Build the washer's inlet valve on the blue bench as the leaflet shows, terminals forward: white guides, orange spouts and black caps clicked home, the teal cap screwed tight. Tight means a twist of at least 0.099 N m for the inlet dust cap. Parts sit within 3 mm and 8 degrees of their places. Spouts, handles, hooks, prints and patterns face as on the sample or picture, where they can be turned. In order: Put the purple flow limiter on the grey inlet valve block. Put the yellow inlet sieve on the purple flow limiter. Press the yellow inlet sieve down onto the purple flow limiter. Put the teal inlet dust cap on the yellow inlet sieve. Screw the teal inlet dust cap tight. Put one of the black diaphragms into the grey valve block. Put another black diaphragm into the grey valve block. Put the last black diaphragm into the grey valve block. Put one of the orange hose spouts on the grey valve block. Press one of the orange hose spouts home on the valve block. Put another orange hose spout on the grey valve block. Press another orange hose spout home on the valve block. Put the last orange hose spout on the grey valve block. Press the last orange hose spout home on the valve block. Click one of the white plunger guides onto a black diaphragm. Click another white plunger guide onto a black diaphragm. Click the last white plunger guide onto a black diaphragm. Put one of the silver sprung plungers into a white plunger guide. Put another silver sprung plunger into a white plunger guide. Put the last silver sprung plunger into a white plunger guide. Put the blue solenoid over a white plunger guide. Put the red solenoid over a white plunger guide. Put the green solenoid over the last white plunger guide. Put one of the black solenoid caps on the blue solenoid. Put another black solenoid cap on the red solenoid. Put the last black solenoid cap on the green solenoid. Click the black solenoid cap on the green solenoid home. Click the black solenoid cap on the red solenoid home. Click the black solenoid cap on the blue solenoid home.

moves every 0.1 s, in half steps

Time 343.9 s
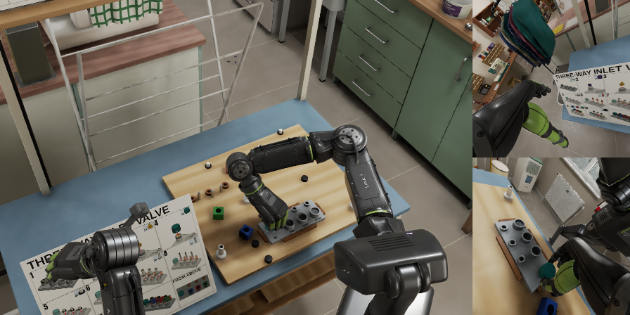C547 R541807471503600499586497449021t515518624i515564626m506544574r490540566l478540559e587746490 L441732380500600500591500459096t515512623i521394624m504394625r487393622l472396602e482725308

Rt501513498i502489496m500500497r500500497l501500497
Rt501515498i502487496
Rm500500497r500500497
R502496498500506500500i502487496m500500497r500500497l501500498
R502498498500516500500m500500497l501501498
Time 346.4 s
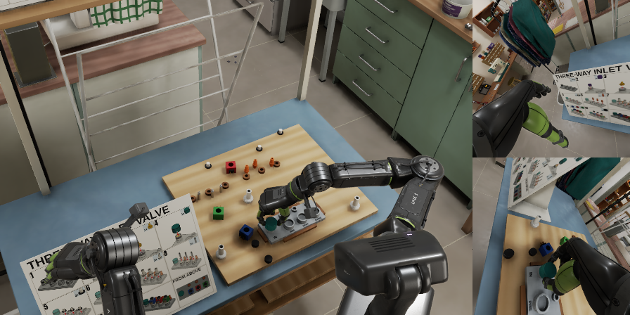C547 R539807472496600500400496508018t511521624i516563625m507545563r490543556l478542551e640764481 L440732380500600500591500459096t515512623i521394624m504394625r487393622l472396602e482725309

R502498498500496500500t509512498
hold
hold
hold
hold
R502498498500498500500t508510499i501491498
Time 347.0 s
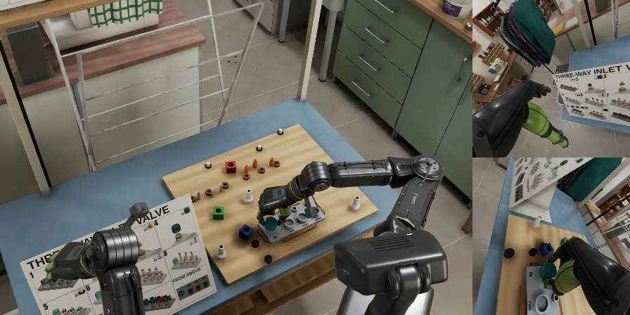C547 R539807472496600500400496503018t512521624i516563625m507545562r489543556l478542551e640764481 L440732380500600500591500459096t515512623i521394624m504394625r487393622l472396602e482725309

Rt502503500i500497500
Rt500499500i500501500
R500498498502500498500t500497500i500503500
Rt500495500i500504500
R500496498t502494500i500511499m500499505r500498503l501498504
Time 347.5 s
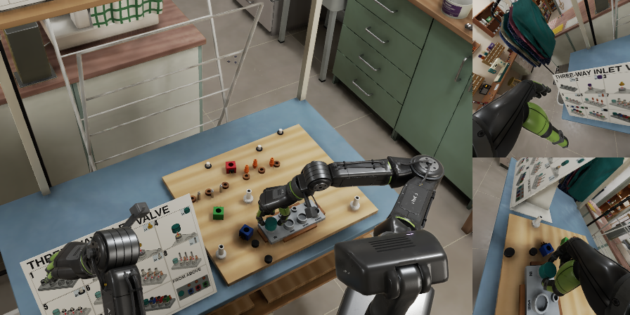C547 R539807472496600500400496503025t512517624i516568626m507545563r489543556l478542551e640764481 L441732381500600500591500459096t515512623i521394624m504394625r487393622l472396602e482725309

R502490498t502498500i499509499m500498507r501497504l500499503
R501478496t502502501i499506500m500499508r500498507l501498506
R501460496m500500506
R498448500m500500505r500500504l500500503
R492444511t501501500i500499500l500500502
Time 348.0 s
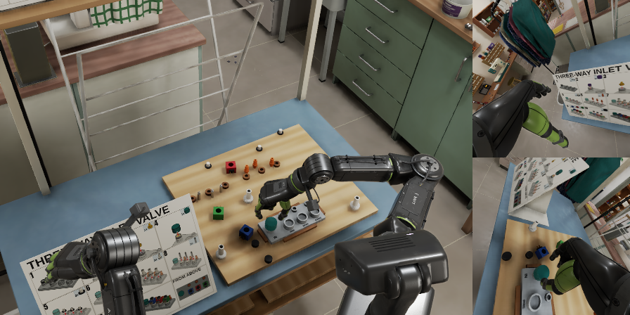C547 R539798472496600500400496502027t514518625i515576626m507543573r490540564l478540557e639763482 L441732381500600500591500459096t515512623i521394624m504394625r487393622l472396602e482725309

R481450523t501506500i500494500r500500502l500500502
R467470542r500500502
R455492560500502500500t500506500i500494500l501500501
R446508575t500505500i500494500
R440518582500502502500t500503500i500497500
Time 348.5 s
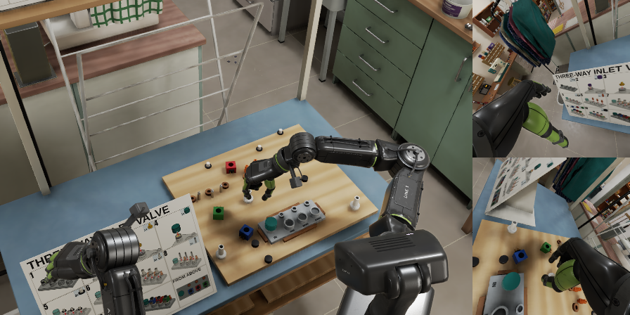C547 R527795488496600499400496503015t515525625i515568626m507543574r490540566l479539559e630758487 L440732381500600500591500459096t515512623i521394624m504394625r487393622l472396602e482725309

R436522585502504502500t501506499i501494499r500500499
R435522587t500501500i500498500r500500499
R437522587t500505499i501494499m500500499e425472515
R437522587502504502500t499500500i499501500m499500500r500500501
R437518587
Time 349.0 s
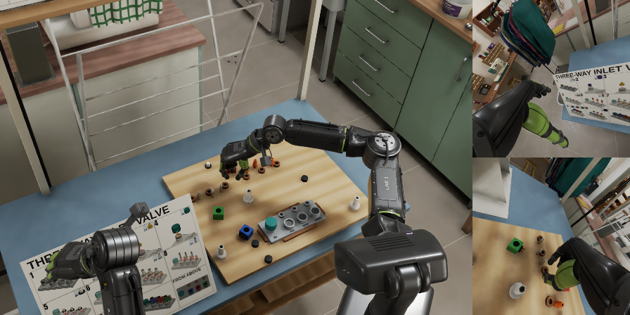C547 R510801512495600499400495506009t515529624i515564625m506543574r490540566l479539559e611752491 L440732381500600500591500459096t515512623i521394624m504394625r487393622l472396602e482725308

R438522585t500499500m500500501
R438522585504502503500i500501500
R440522582504504503500
R449522569
R461520551502502500500
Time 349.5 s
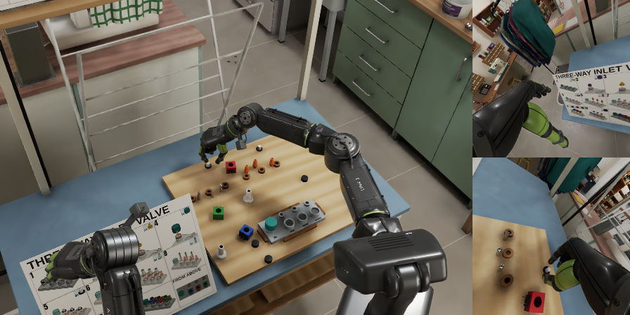C547 R494807533494600500400494508011t515529624i515565625m507543574r490540566l479539559e585754491 L440732381500600500591500459096t515512623i521394624m504394625r487393622l472396602e482725308

R477516530
R491510514
R499504504
hold
hold
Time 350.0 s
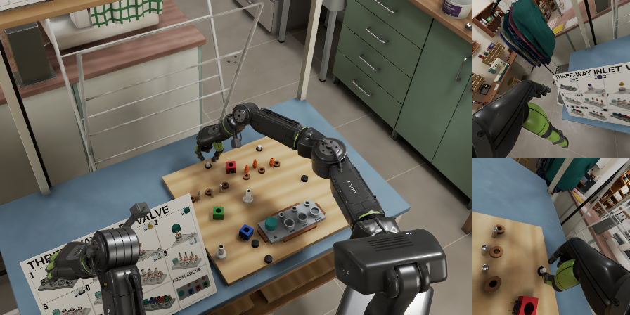C547 R492810536494600501401494508011t515529624i515565625m507543574r490540566l479539559e576757489 L441732381500600500591500459096t515512623i521394624m504394625r487393622l472396602e482725308

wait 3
R501496496
hold
hold
R501500496
R501504496
R501512496
R501516496t500504500i500496500
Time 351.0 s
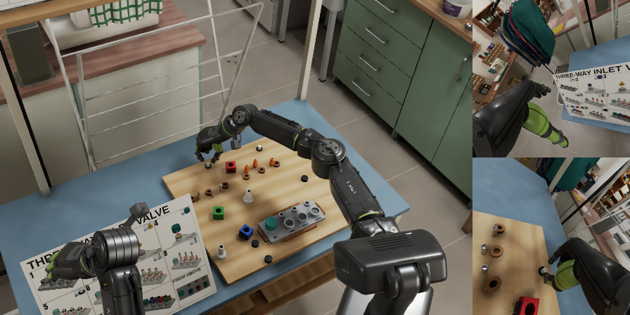C547 R492811536494600501401494509011t515529624i515565625m507543574r490540566l479539559e576758489 L440732381500600500591500459096t515512623i521394624m504394625r487393622l472396602e482725308

R501514496
R501508496t500504500i500496500
Rt500504500i501496500
Rt500504500i501496500
Rt500504500i501496500
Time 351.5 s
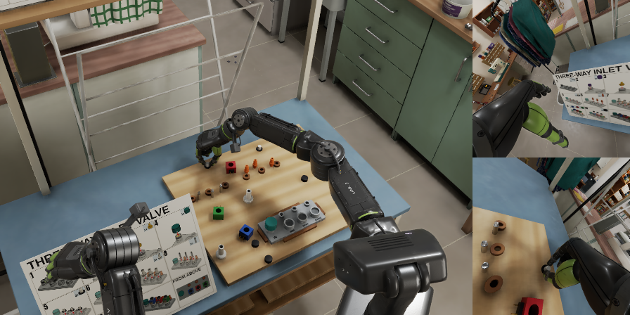C547 R491814536494600501401494509002t515534624i516559625m507543574r490540566l479539559e576760489 L441732381500600500591500459096t515512623i521394624m504394625r487393622l472396602e482725308

Rt499500500i500499500
Rt500504498i500496498m500500499r500500499l500500499
Rt501506498i501493498m500500497r500500497l500500497
Rt501507498
Rm500500497r500500497
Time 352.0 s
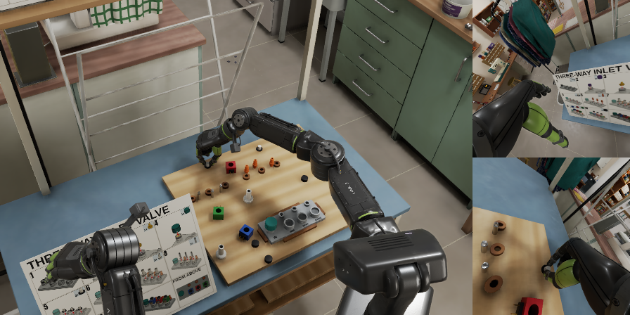C547 R491814536494600501401494509000t515535624i516558625m507543572r490540564l479539557e576760489 L440732381500600500591500459096t515512623i521394624m504394625r487393622l472396602e482725308

Rm500500497r500500497l501501498
Rm500500497l501501498
Rm500500497r500500497l500501498
R503490496
R503478496m500500497r500501497l500500498
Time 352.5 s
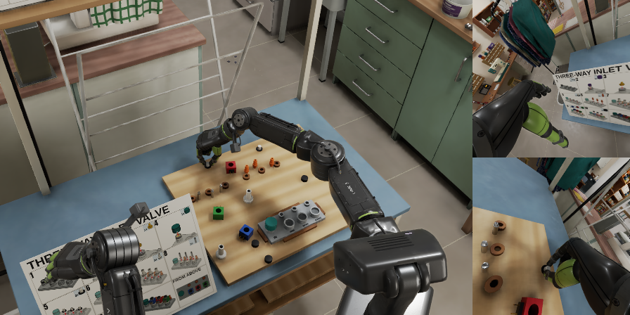C547 R491814536494600501401494509000t515535624i516558625m507544568r490540560l479541554e576759489 L440732381500600500591500459096t515512623i521394624m504394625r487393622l472396602e482725308

R501460496
R501446494e500474498
R509440486t501507498m500501498r500501499l500501499e518466504
R523444476500498500500e537466510
R541458459500496500500
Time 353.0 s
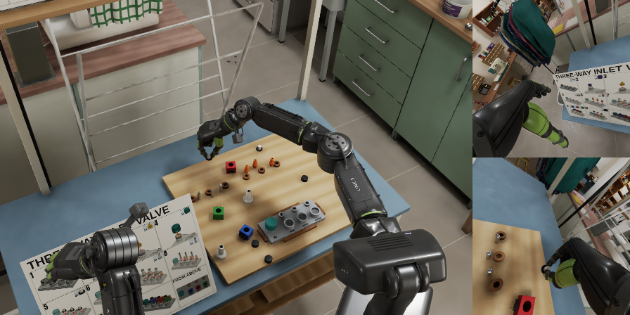C547 R493801534494600501400494508001t515535624i516558625m507544565r490541558l478541552e581752490 L440732380500600500591500459096t515512623i521394624m504394625r487393622l472396602e482725308

R556472444500494500500
R571490431498492500500
R577496422498490500500
R580500418500490498500
R580500418500490498500
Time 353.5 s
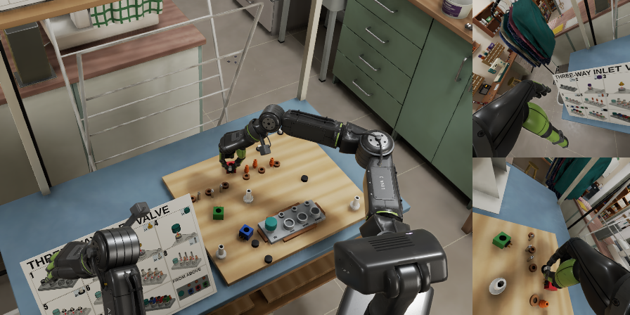C547 R512799516495600501400495501001t515535624i516558625m507545564r490542558l478541552e609752492 L441732381500600500591500459096t515512623i521394624m504394625r487393622l472396602e482725308

R580500418498490498500
R580500418498490500500
R580498420498490500500
R582500419498490498500
R580500418498490498500t502506499r499501500e575536462
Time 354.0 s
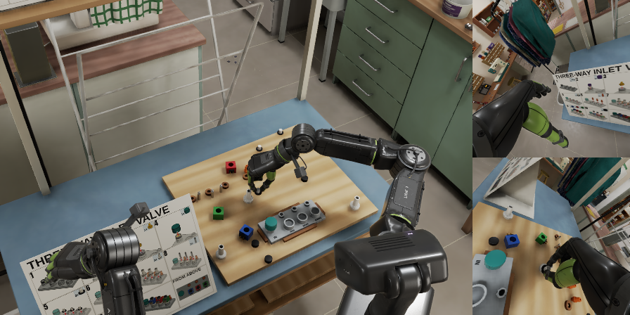C547 R531799497495600500400495493001t515535624i516558625m507545564r490542558l478541552e633760485 L441732381500600500591500459096t515512623i521394624m504394625r487393622l472396602e482725308

R580500420498490498500e572542460
R574504427498490498500
R566510436498492498500
R551516451498494498500
R534520466500496500500
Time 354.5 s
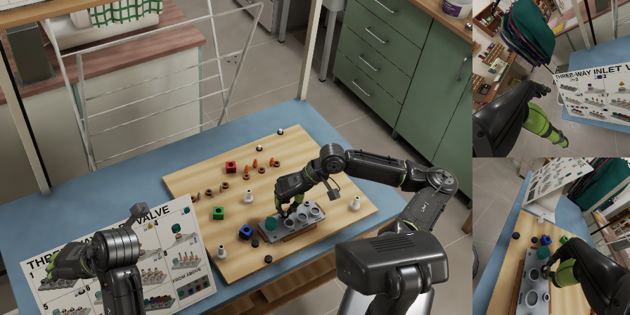C547 R551802478496600500401496485001t516535625i516558625m507545564r490542558l478541552e650769474 L441732380500600500591500459096t515512623i521394624m504394625r487393622l472396602e482725309

R516520481
R506514493
R500506498
hold
hold
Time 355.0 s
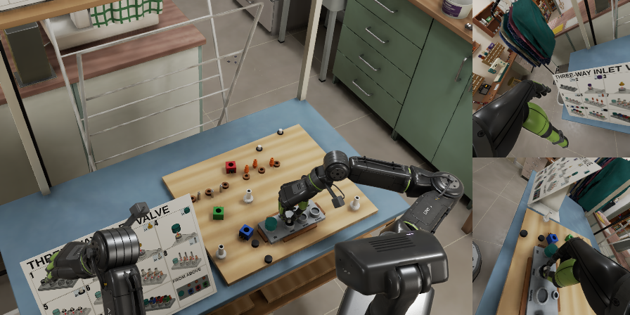C547 R553806476496600500401496484001t516535625i516558625m507545564r490542558l478541552e652770472 L441732381500600500591500459096t515512623i521394624m504394625r487393622l472396602e482725309

hold
R502498498
R504502501498500500500
R504504503
R504506501498500498500
R502506498
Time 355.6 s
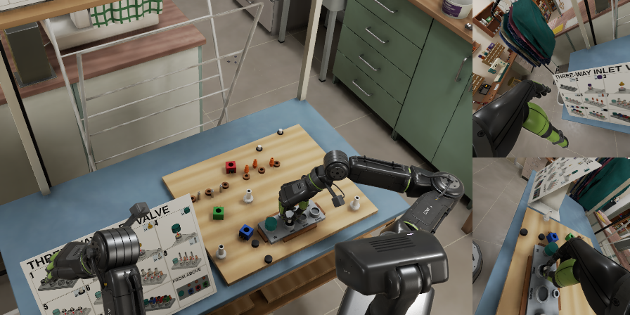C547 R554807476497600498401496484001t516535625i516558625m507545564r490542558l478541552e652769472 L441732381500600500591500459096t515512623i521394624m504394625r487393622l472396602e482725309

R501506496e502508498
hold
hold
R502498498
hold
R500498498t501505498i500495498
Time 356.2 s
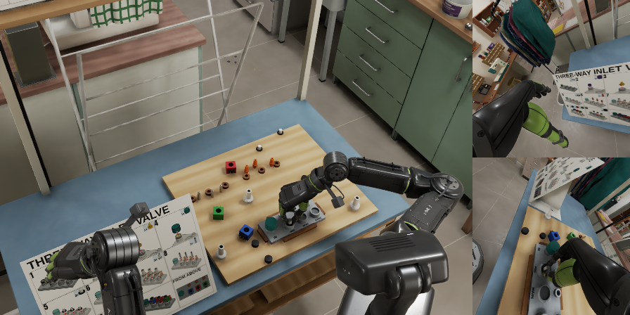C547 R554808476497600498401497484001t516535625i516558625m507545564r490542558l478541552e652770471 L441732381500600500591500459096t515512623i521394624m504394625r487393622l472396602e482725309

Rt500502499i500498499
R500500498t500499500i500501500
Rt500497500i500503500
Rt500495500i500505500
Rt500495500i499505500m500500502r500498503l500499502
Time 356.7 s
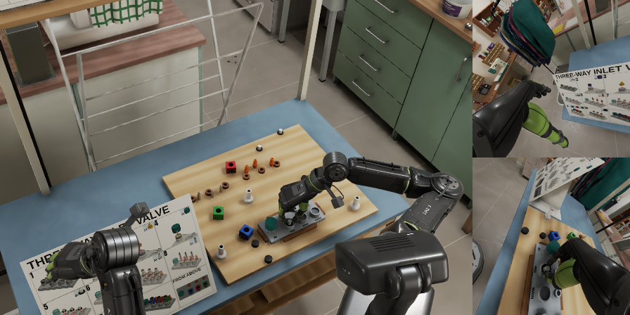C547 R554808476497600498401497484005t516532624i516561625m507545564r490542558l478541552e652770472 L441732381500600500591500459096t515512623i521394624m504394625r487393622l472396602e482725309

R500496498m500497505r500498504l501497503
R500490498m500499507r500499503l501498504
R500482502r500500502
R496474518500502502500m499501504r500500502
R490472537500504500500i500501500r500500502l500500502
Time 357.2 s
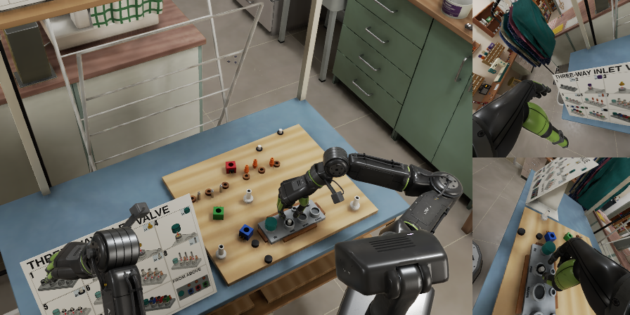C547 R553805479496600498401496485010t516529624i515565625m506543572r490540563l479539556e651770472 L441732380500600500591500459096t515512623i521394624m504394625r487393622l472396602e482725309

R485478562500508500500m500500502r500500502
R479484581500510500500m500500502r500500502l500500502
R476490597502512500500r500500502
R475494603502514500500r500500502l501500502
R474496605502514500500
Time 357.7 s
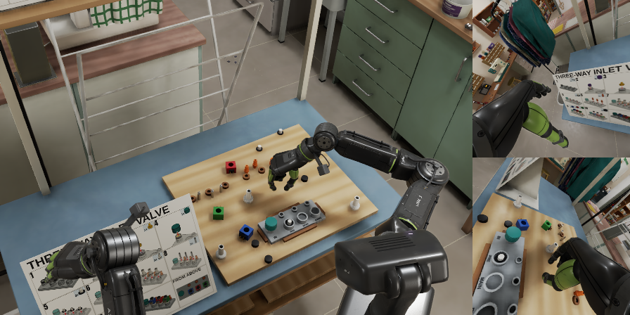C547 R547802504496600498400496496011t516529624i515566626m506543574r490540566l479539559e643765479 L440732381500600500591500459096t515512623i521394624m504394625r487393622l472396602e482725309

R474496605502514502500
R474496605504514503500
R476496605504514501500
R476496605502512500500
R474496605502512500500
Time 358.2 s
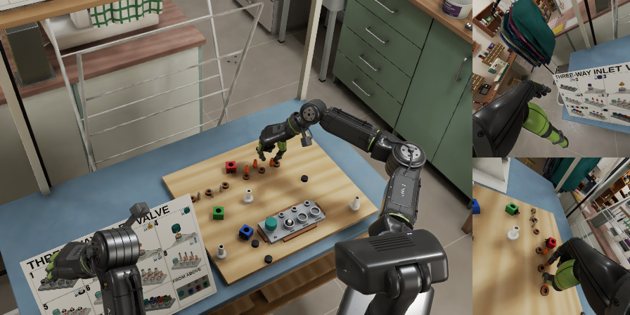C547 R540801533495600499400495507011t516529624i515566626m506543574r490541566l479539560e628758487 L441732381500600500591500459096t515512623i521394624m504394625r487393622l472396602e482725308

R474496605502514500500
R477498600504514501500e408472520
R481508584504512501500
R485516564504508503500
R492528537502504500500
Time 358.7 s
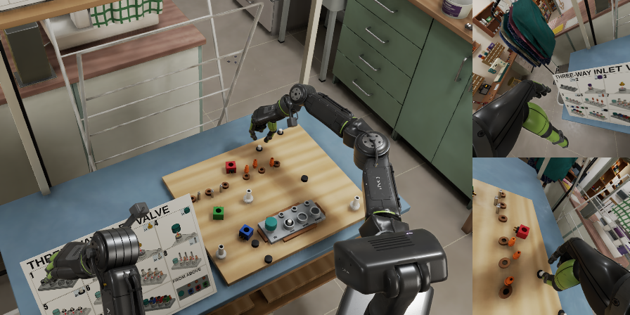C547 R534804556494600501402494517011t516529624i515566626m506543574r490541566l479539560e605753492 L440732381500600500591500459096t515512623i521394624m504394625r487393622l472396602e482725308

R498530518
R501526504502502500500
R502516498
R503506496
R501500496500500500500
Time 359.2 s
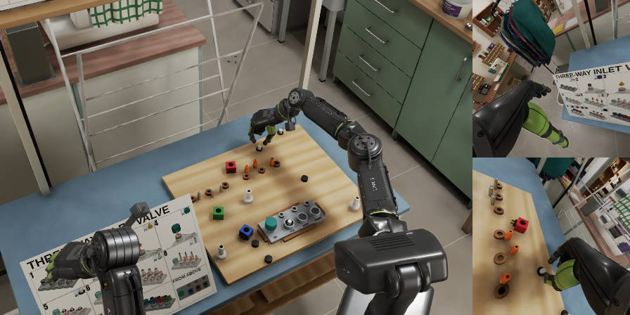C547 R534810558494600501402494518011t516529624i515566626m506543574r490541566l479539560e601756492 L441732381500600500591500459096t515512623i521394624m504394625r487393622l472396602e482725308

hold
hold
R501500496
R501506496
R501514496
